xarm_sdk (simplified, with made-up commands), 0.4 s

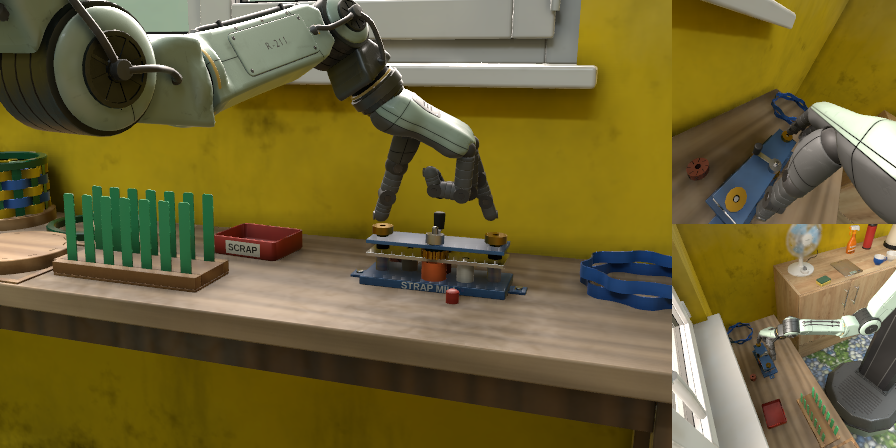R 579 -383 104, 20 -3 -98, -1 -100 2, 83, tips 20 -13 147, 20 125 148, 8 53 91, -13 48 80. Camera -351 -340 304, 97 9 -23, 9 -100 0
arm.set_servo_cartesian([579.4, -383.5, 104.4, 178.6, -11.5, -0.2])
arm.set_gripper_position(611)
arm.move_thumb(19.7, -13.0, 147.5)
arm.move_index(19.5, 125.1, 148.4)
arm.move_middle(8.0, 52.7, 90.7)
arm.move_ring(-13.3, 48.3, 79.6)

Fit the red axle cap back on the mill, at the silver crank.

arm.set_servo_cartesian([571.2, -386.7, 102.6, 178.4, -10.5, -0.1])
arm.set_gripper_position(489)
arm.move_thumb(19.8, -1.1, 148.6)
arm.move_index(19.6, 113.0, 149.6)
arm.move_middle(8.2, 52.1, 90.0)
arm.move_ring(-13.3, 48.3, 79.8)
